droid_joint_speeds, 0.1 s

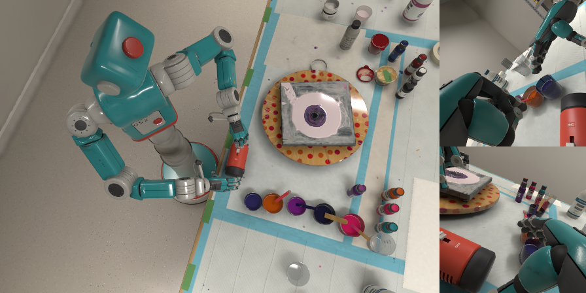R joints 48 9 -64 83 66 -43 18, 318 139 118, -33 52 -79, 72 68 15, 63, tips 10 -17 76, 14 79 76, 3 79 77, -8 79 75, -19 77 61. L joints -50 49 29 145 28 -32 32, 261 216 156, 41 -16 -90, -90 10 -43, 0, tips 14 -29 53, 12 -29 81, 4 -29 49, -7 -26 44, -15 -25 39. Torso joints 403. Camera 533 88 1073, -31 8 -95, 47 88 -8

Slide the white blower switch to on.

done
